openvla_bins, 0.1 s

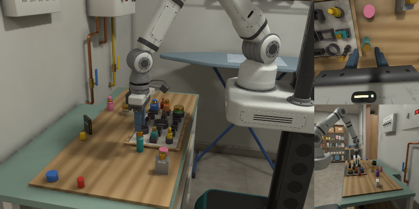R -60 70 985, -2 93 37, -21 35 -91, 39. Base. Camera 544, 2 -93 -37

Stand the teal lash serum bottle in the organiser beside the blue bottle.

128 133 130 128 128 128 91 128 128 128
